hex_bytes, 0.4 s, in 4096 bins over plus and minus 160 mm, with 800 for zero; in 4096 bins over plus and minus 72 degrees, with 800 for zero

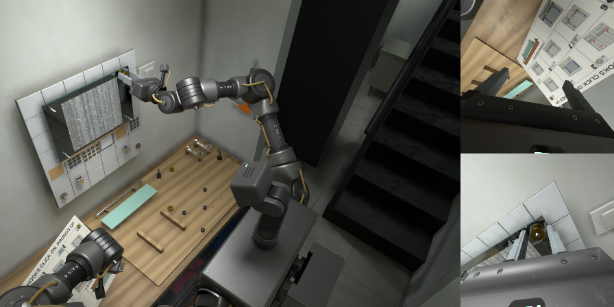R -275 663 1004, -81 0 58, 55 34 76, 39. L -296 1048 508, -29 90 32, -96 -29 -4, 110. Base. Camera 1315, 8 70 71, 99 -12 0

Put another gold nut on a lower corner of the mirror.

7FD8016EC800800800A48800800800800800800000800800800
